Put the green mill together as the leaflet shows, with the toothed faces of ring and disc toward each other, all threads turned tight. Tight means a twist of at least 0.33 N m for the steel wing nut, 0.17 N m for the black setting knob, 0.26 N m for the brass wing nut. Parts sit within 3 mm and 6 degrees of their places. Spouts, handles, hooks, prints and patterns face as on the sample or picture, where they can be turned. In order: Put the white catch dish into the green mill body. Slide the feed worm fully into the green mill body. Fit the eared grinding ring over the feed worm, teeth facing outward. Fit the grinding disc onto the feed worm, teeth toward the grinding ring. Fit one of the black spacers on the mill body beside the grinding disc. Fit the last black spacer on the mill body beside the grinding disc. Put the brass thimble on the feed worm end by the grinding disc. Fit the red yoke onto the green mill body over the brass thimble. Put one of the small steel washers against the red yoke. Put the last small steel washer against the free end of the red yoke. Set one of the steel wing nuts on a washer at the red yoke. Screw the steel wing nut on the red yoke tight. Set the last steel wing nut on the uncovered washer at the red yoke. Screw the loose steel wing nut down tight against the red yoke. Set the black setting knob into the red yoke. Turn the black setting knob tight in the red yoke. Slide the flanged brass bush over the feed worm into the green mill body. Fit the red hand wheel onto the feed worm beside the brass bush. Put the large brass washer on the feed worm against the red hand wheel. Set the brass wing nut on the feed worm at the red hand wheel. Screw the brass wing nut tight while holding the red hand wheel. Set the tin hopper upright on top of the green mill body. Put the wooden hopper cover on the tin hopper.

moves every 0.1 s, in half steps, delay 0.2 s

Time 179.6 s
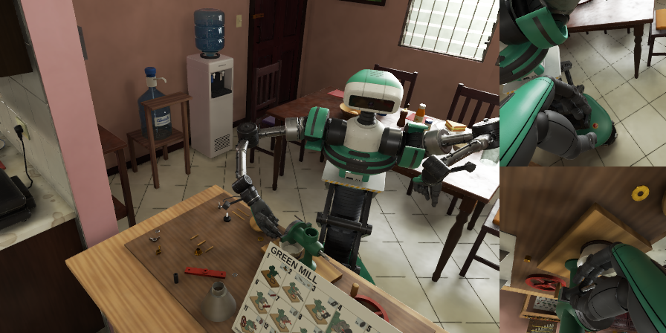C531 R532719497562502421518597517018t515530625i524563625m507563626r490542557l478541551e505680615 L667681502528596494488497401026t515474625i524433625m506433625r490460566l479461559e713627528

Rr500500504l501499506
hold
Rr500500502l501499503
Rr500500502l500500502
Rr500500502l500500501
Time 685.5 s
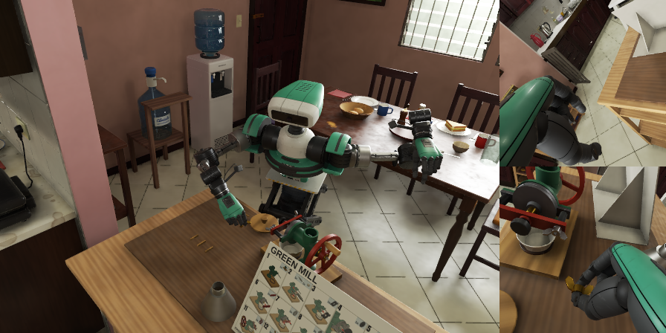C531 R506716513541589522548499412000t515537624i516555626m507545563r490543556l478541551e459705600 L651663509500597476511524596025t515484625i515432626m506457575r490459566l478461559e683687589

R541450520516492467500e512498489 L438498507502538504500t500489500
R541450520516492467500e512498489 L428498507500538506500t500498499i500504499m500500499l501500500
R541450520516492465500 L418498510500538510500t500494498i501508498m500500498r500500499l501500499
R541450522516492465500 L412500510502538510500t500496500i500501500m499500500r500501500l501500500
R541452520516494467500 L408500510503536512500t500496500i500502500m499500500
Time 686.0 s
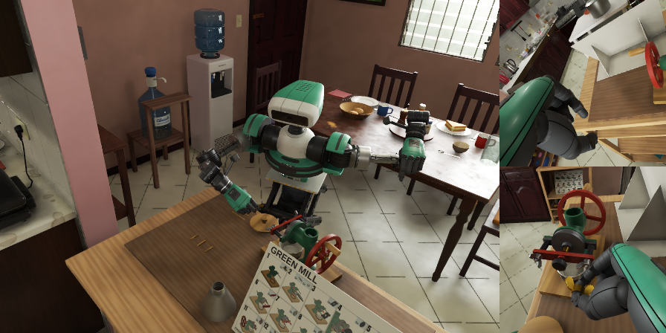C531 R518702519563568537554496416000t515537624i516555626m507545563r490543556l478541551e462706597 L632662511487597479542525587011t515474624i516439625m506457573r490459565l479461559e682688583

R539454520516494467500 L406500510503536512500t500494499i500504499m500500498r500500498l500500499
R533462516513494471500 L404500510503536514500t500501500i500498500m501500500r500500501l500500501
R527470513509496480500 L402500511503534516500t499500501i499496501m500500501r500500501
R516482507505498488500 L400500511503534518500t500501501i499495501m500500502
L400500511503534520500
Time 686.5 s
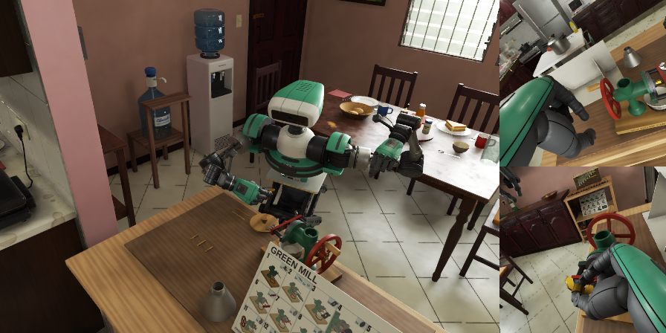C531 R527691524574547547557493418000t515537624i516555626m507545563r490543556l478541551e466710595 L606663514471595488564529571009t515471624i515437625m506457574r490460566l479461560e679688573

L398500509503532522500
L398500509503530524500
L398502511505528526500
L398504511505528528500
L402510509507526528500
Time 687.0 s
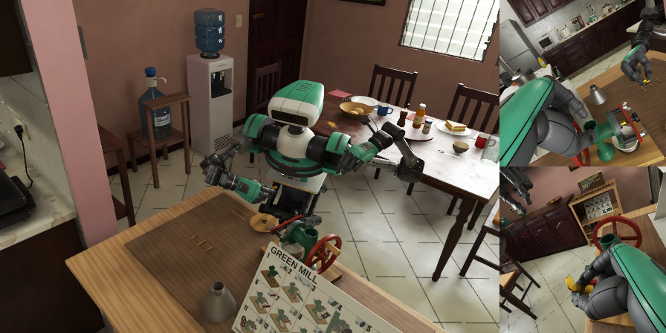C531 R527691524575546548557493418000t515537624i516555626m507545563r490543556l478541551e466710595 L579663517451587502575541553009t515470624i515436625m506457575r490460566l479461560e673688563

L410516506507524530500
L420528506509520532500
L428536505510518534500
R500498502 L434544507510518534500
L440548505510516534500
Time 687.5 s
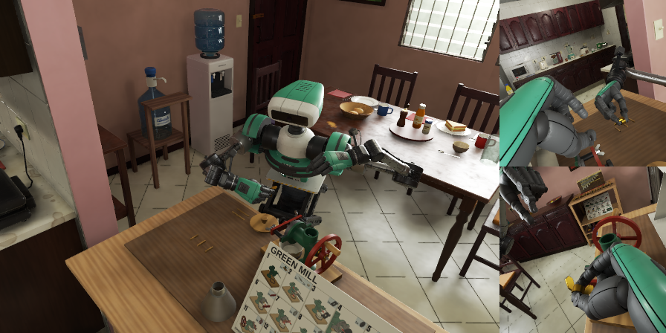C531 R527691524575546548557493418000t515537624i516555626m507545563r490543556l478541551e466710595 L557669519432570520571557541009t515470624i515436625m506457575r490460566l479461560e669691556

L448554504512514533500
L456556502512512533500
L466548502509508528500
L476532501507506520500
L488514501
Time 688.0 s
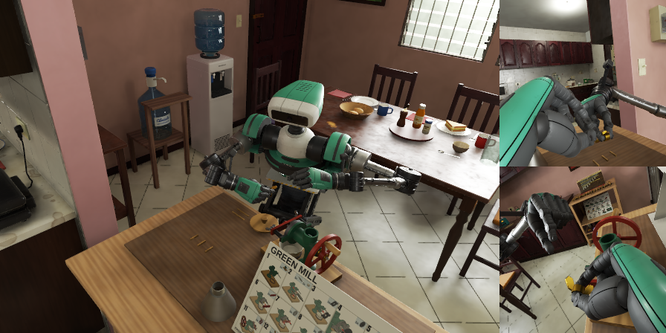C531 R527691524575546548557493418000t515537624i516555626m507545563r490543556l478541551e466710595 L544681520419548533558571540009t515470624i515436625m506457575r490460566l479461560e667697554

L496506500
hold
hold
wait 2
L488506507502498498500e496514496
L472514511506496496500e487522489
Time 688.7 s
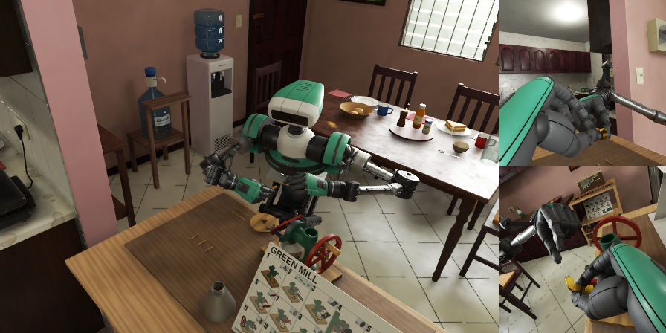C531 R527691524575546548557493418000t515537624i516555626m507545563r490543556l478541551e466710595 L543682520418546534557572540009t515470624i515436625m506457575r490460566l479461560e666700553

L459522518506496496500e477528481
L453524520504496496500e479520481
L459522518502496496500e481512483
L471514513
L486508507
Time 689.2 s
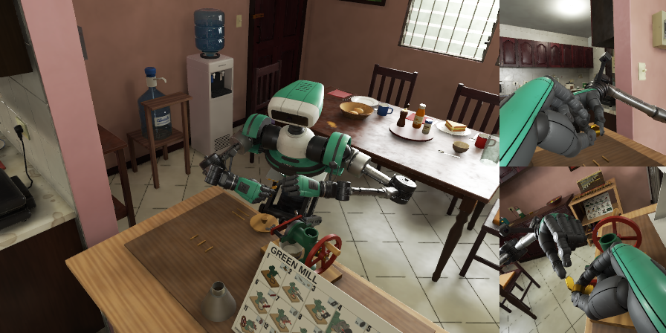C531 R527691524575546548557493418000t515537624i516555626m507545563r490543556l478541551e466710595 L534688524418547533558568545009t515470624i515436625m506457575r490460566l479461560e661705548

L496502502500500500500
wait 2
Lt500496500i500502500
Lt500494500i501505500
hold
Lt500495500i501505500
